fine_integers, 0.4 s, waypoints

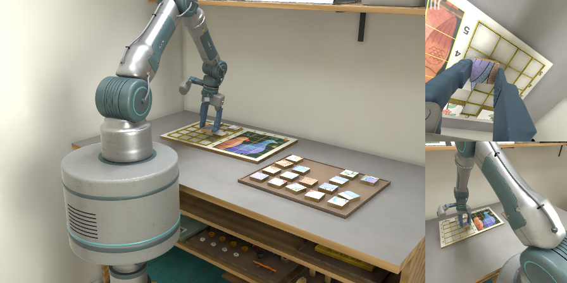R 603 123 69, -3 20 -98, -16 97 20, 46. Base. Camera -933 -968 652, 78 53 -33, 56 -83 0
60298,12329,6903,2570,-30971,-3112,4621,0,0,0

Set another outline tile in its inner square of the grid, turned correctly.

61440,20396,5808,-767,-31323,-3238,3973,22,11,2
